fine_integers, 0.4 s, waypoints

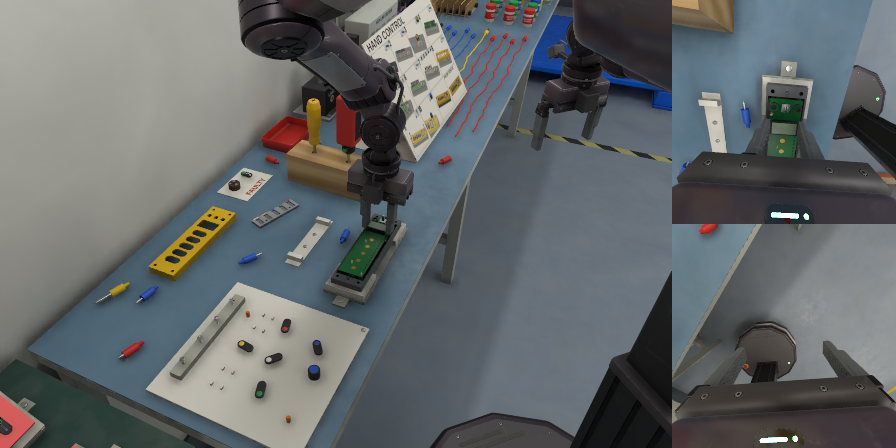R 403 -186 936, 0 0 -100, 0 -100 0, 110. L 391 212 835, -1 1 -100, -70 -71 0, 38. Base. Camera -353 550 1493, 74 -25 -63, -33 -94 -1
40299,-18614,93635,31411,-2,-29,11000,39095,21166,83538,-29038,11899,109,3758,0,0,0

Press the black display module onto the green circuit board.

40284,-18623,93632,31417,-5,-29,11000,39092,21156,82878,-29027,11908,103,48,-3,0,0
